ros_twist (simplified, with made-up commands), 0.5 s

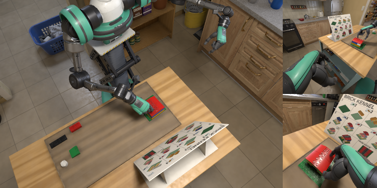R 490 -146 975, -13 33 -94, 98 19 -6, 38, tips 15 11 124, 14 84 126, 6 43 74, -10 41 66, -22 39 60. L 476 373 1060, -28 -51 -82, -87 49 0, 38, tips 15 -10 124, 15 -84 125, 6 -43 74, -10 -40 66, -21 -39 59. Base. Camera 892 -485 2014, -40 31 -86, 66 75 -4

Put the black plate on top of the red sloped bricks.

right_twist: {linear: {x: 0.000, y: -0.001, z: 0.019}, angular: {x: 0.00, y: 0.00, z: 0.00}}
right_gripper: {position: 0.038}
right_thumb: {thumb_x: 0.000, thumb_y: 0.000, thumb_z: 0.000}
right_index: {index_x: 0.005, index_y: -0.008, index_z: -0.002}
right_middle: {middle_x: 0.000, middle_y: 0.000, middle_z: 0.000}
right_ring: {ring_x: 0.000, ring_y: 0.000, ring_z: 0.000}
right_little: {little_x: 0.000, little_y: 0.000, little_z: 0.000}
left_twist: {linear: {x: 0.000, y: 0.000, z: 0.000}, angular: {x: 0.00, y: 0.00, z: 0.00}}
left_gripper: {position: 0.039}
left_thumb: {thumb_x: 0.000, thumb_y: 0.000, thumb_z: 0.000}
left_index: {index_x: 0.000, index_y: 0.000, index_z: 0.000}
left_middle: {middle_x: 0.000, middle_y: 0.000, middle_z: 0.000}
left_ring: {ring_x: 0.000, ring_y: 0.000, ring_z: 0.000}
left_little: {little_x: 0.000, little_y: 0.000, little_z: 0.000}
cmd_vel: {linear: {x: 0.000, y: 0.000}, angular: {z: 0.000}}
